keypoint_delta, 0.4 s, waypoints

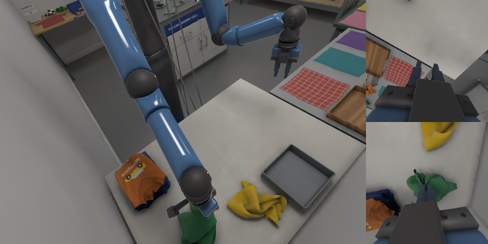R -32 649 138, 3 100 -4, 62 -5 -78, 4. L 345 541 640, 5 100 -6, -85 8 53, 30. Base. Camera 796, -13 78 61, 99 16 0

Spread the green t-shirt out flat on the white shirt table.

R494448513508501490513496483 L499500501502500499501499498 B500500500
